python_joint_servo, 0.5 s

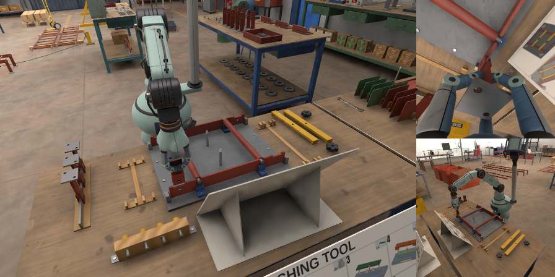R joints 8 38 68 1 67 -9, 594 -82 157, 0 0 -100, 100 2 0, 3, tips 0 -13 145, 6 5 142, -6 5 142. Torso joints 279. Base. Camera 1174 -179 676, -77 27 -58, 36 93 -4
arm.servo_j([0.135, 0.655, 1.192, 0.015, 1.163, -0.162])
arm.gripper.move(0.003)
arm.move_thumb(0.000, -0.013, 0.145)
arm.move_index(0.006, 0.005, 0.142)
arm.move_middle(-0.006, 0.005, 0.142)
torso.move(0.279)
base.move(0.000, 0.000, 0.000)

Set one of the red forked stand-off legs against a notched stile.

arm.servo_j([0.134, 0.657, 1.200, 0.010, 1.146, -0.151])
arm.gripper.move(0.007)
arm.move_thumb(0.000, 0.012, 0.128)
arm.move_index(0.002, -0.011, 0.135)
arm.move_middle(-0.002, -0.011, 0.135)
